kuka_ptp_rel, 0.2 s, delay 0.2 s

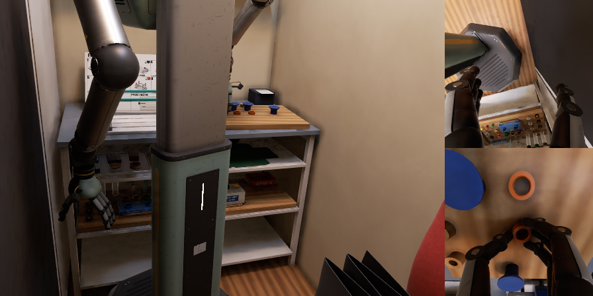R joints 75 69 -124 82 -42 0 -55, 399 -536 845, 0 -1 -100, -94 34 0, 28, tips 0 -18 143, 23 14 144, 0 28 147, -23 14 144. L joints -48 1 0 95 0 -47 -131, 75 251 671, 0 2 -100, 66 75 2, 126, tips 0 76 145, 23 -74 147, 0 -74 147, -23 -74 147. Torso joints 910. Base. Camera -929 575 1301, 71 -61 -35, -63 -78 6

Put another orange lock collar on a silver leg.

R: PTP_REL {A1 1.27, A2 1.14, A3 0.48, A4 1.43, A5 -1.65, A6 -0.48, A7 -0.14}
R: GRIP(13.0)
R: SET_index({index_x 0.0, index_y -1.0, index_z -0.4})
R: SET_middle({middle_x 0.0, middle_y -1.9, middle_z 0.0})
